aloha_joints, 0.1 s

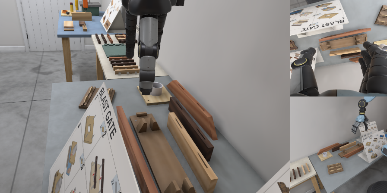R joints 7 14 38 123 -11 46 -50, 509 227 1129, 1 1 -100, 4 100 1, 145, tips 0 -86 177, 30 83 179, 0 83 179, -30 83 179. Torso joints 574. Camera 454 -214 1305, 12 86 -50, 99 -10 8
[0.128, 0.241, 0.663, 2.147, -0.196, 0.801, -0.870, 0.95, 0.000, -0.086, 0.177, 0.030, 0.083, 0.179, 0.000, 0.083, 0.179, -0.030, 0.083, 0.179, 0.574]

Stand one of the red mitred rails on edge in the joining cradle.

[0.062, 0.289, 0.635, 2.118, -0.230, 0.765, -0.725, 0.84, 0.000, -0.077, 0.176, 0.030, 0.073, 0.178, 0.000, 0.073, 0.178, -0.030, 0.073, 0.178, 0.574]
